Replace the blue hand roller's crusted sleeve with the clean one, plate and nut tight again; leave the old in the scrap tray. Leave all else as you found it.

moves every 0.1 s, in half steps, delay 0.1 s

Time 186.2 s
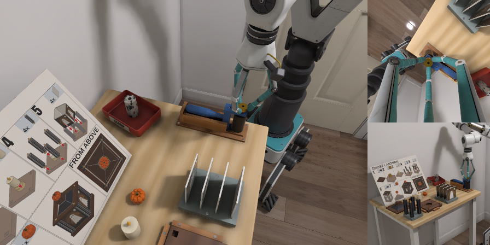C550 R538622366500600500402500518021t500483699i514508699m485509699e488523438

Rt500499500i501501500m499501500
R502498499500476500500t500498500i501501499m498501499
R502498499501432502500t500498500i502501500
R502498499501390502500t500498500e485530500
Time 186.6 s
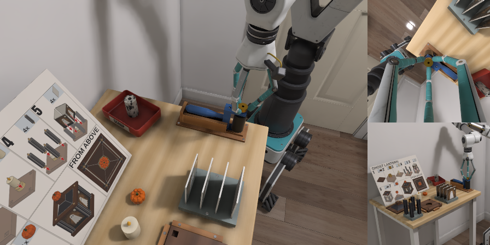C550 R538622366500600499401500512025t500481699i516509699m483510699e488523439

R503498501500368500500
R503498501500362500500i502501500e482534504
R503498501500360500500
R503498501500360500500t500499500m499500501e487528501
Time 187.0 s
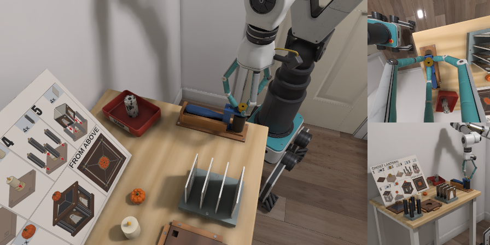C550 R538622366500600499420500441028t500479699i518510699m483511699e486528439

R504498500500360500500
R502498499500360500500
R502498499501360502500e489528496
R502498499501360502500
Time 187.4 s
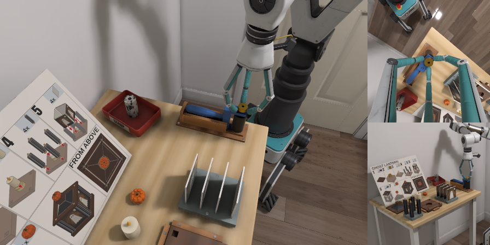C550 R538622366501600500490500401030t500478699i518511699m481511700e484533438

R502498499500358500500
R504496500500358500500e491528500
R503498501500360500500
R504498500500360500500e495522498
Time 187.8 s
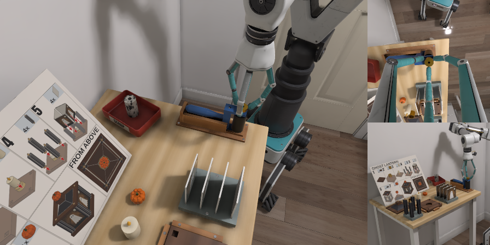C550 R538622366501600500567500426030t500478699i518511699m481511700e482538438

R503500501500360500500
R502498499500360500500e494520501
R503498501498360501500
R504496500498360501500
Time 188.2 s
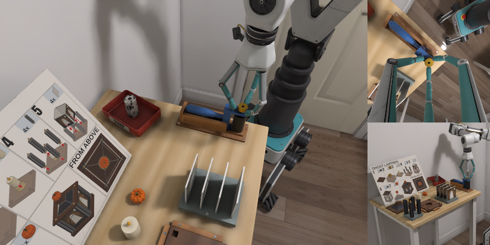C550 R538622366501600501600499499030t500478699i518511699m481511700e481542437

R504498500500358500500e494522501
R503498501501358502500
R503498501501358502500
R504498500498360501500e497518499
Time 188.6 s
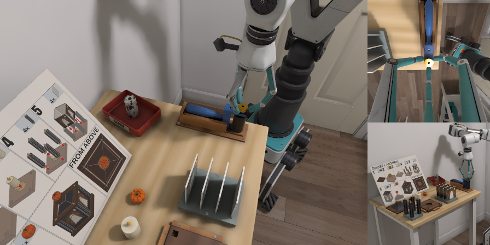C550 R538622366500600501567499574030t500478699i518511699m481511700e481545437

R503498501500360500500
R503496501500360500500
R503498501500360500500e495522502
R503498501500384500500t500505500i496498500m505497500
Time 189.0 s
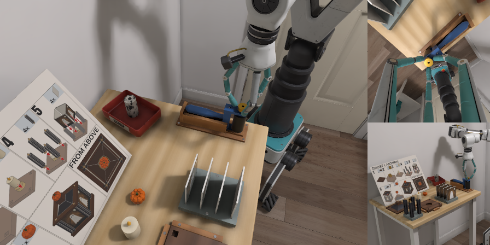C550 R538622366500600500491500600030t500478699i518511699m481511700e480548436

R502498499500428500500
R504498498500468500500t500505500i496498500m505497500
Rt500499500i496497500m501499499
R503498501500522500500t500502500i499499500m503498499
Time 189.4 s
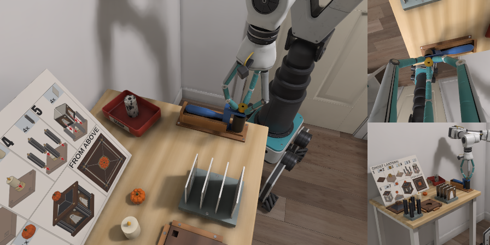C550 R538622366500600500451500587023t500483700i515509700m484509700e480550436

R503498501500568500500t500506498i494496498m509495497e498494505
R503498501500610500500t500509497i490494496m512493496
R503498501500632500500i489495496e501482506
R502498499500640500500
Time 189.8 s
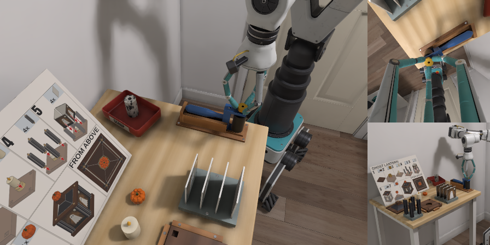C550 R538622366500600500490500599021t500483699i515508700m486509700e480549436

R502498499501640502500
R503498501501640502500t500508498i488495496e502482504
R503498501501640502500t500509497i487494495m512492495
R503498501500642500500t500510497i485493495m513491495e502478505
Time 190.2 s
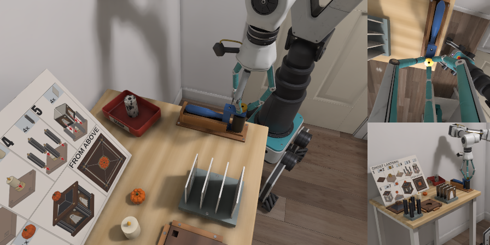C550 R538622366500600501566499575020t500484699i515508700m486509700e481546436

R503498501500642500500t500509497i487494495m512492495
R502498499500640500500t500510497i485493495m513491495
R503498501500640500500i485493494m514491494e504478505
R503498501500640500500
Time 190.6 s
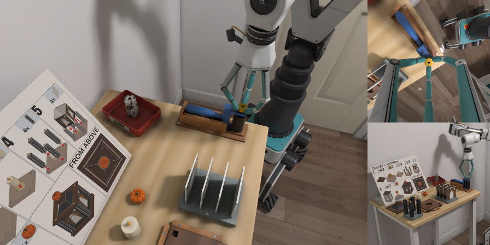C550 R538622366500600501600500501020t500484699i514508699m486508699e481543437

R503498501500642500500t500509497i486494495m513492495
R503498501500642500500t500510497m514492495e504480505
R503498501500640500500i485493495
R503498501501640502500
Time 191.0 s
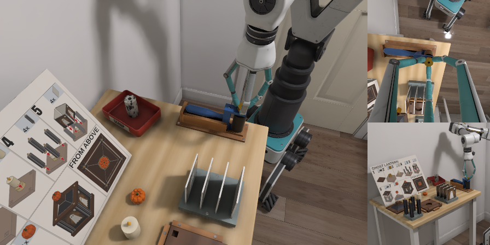C550 R538622366501600500568500426020t500484699i514508699m486508699e482539438

R504498500500640500500i485494495e505476502
R504498500500642500500t500508498i487495496m512493496
R503498501500642500500t500510497i486494495m513492495e507474506
R503498501500640500500i485493494m514491494
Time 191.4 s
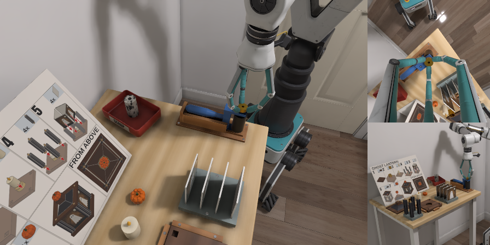C550 R538622366500600500491500400020t500484699i514508699m486508699e483534438

R502498499500640500500e509472505
R502498499500640500500i485494495
R503498501500642500500e514466502
R503498501500642500500
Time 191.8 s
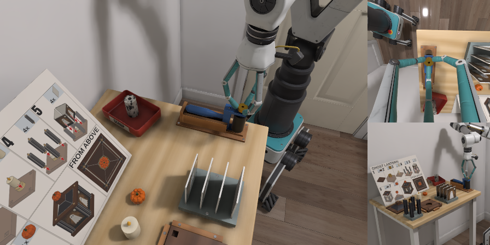C550 R538622366500600500420500440020t500484699i514508699m486508699e485529438

R503498501500640500500
R503498501500616500500
R503498501500572500500
Rt500507498i489496496m510495497
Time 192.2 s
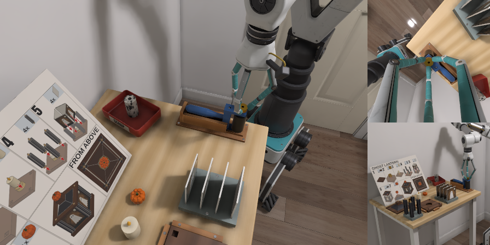C550 R538622366500600500401500511020t500484699i514508699m486508699e487524438

hold
hold
R502498499
Rt500505498i491497497m508496497
Rt500502499i497499499m503498499
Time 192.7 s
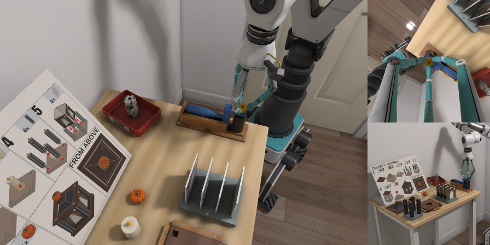C550 R538622366500600500402500519020t500484699i515508699m486508699e488524438

Rt500499500i501500500m499500500
Rt500499500i501501500m499501500
R503498501500494500500t500498500i501501500m498501500
R503498501500456500500t500498500i502501500m498501500e496510500
R503498501500410500500t500498500i502501500
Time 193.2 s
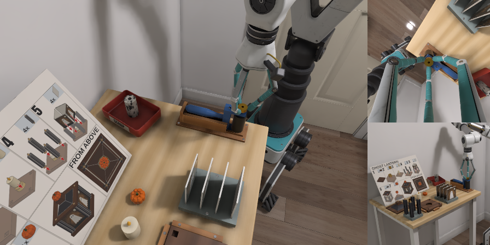C550 R538622366500600500401500516025t500481699i516509699m484510700e488524438

R503498501498376501500m498501500e486528502
R503498501500364500500
R503498501500360500500t500499500
R504498498500360500500e485534500
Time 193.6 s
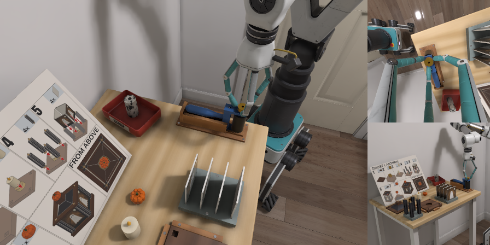C550 R538622366500600500414500449029t500479699i518510699m482511700e486527439

R502500499500360500500
R503498501500360500500e488530499
R503498501500360500500
R502498499498360501500e491528500
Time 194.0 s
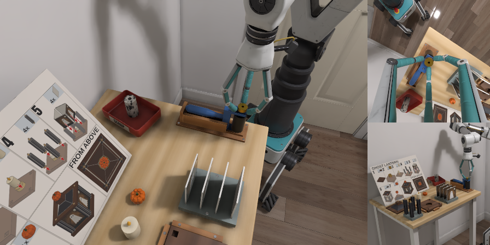C550 R538622366501600500480500402030t500479699i518510699m482511700e484533438

R502498499498360501500
R504498500500360500500e491526500
R504498500501358502500
R504498500501358502500e493522499
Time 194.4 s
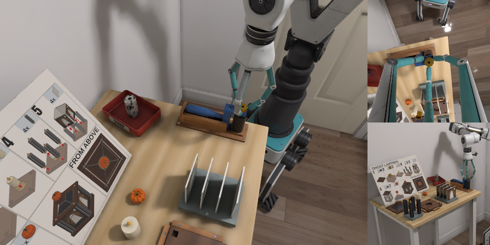C550 R538622366501600500559500419030t500479699i518510699m482511700e482538438

R503500501500360500500
R502498499500360500500e494520501
R503498501500360500500
R503498501498360501500
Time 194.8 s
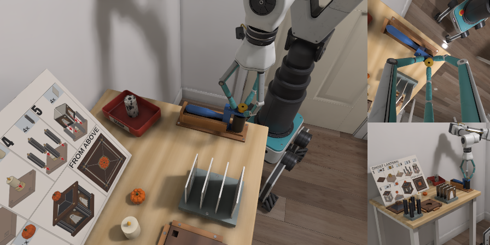C550 R538622366501600500599499489030t500479699i518510699m482511700e481542437

R504498500500360500500e494522501
R502498499500360500500
R503498501501358502500
R504498500498358501500e497518499
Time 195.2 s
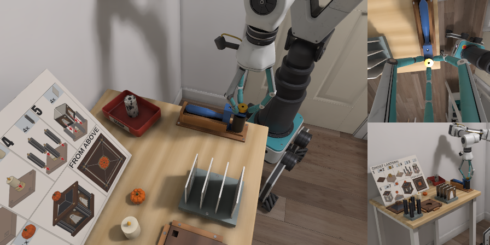C550 R538622366500600501575499566030t500479699i518510699m482511700e481545437

R503498501498358501500
R503498501500360500500
R503498501500360500500e495522502
R504498500500368500500t500502500i498499500m503498500
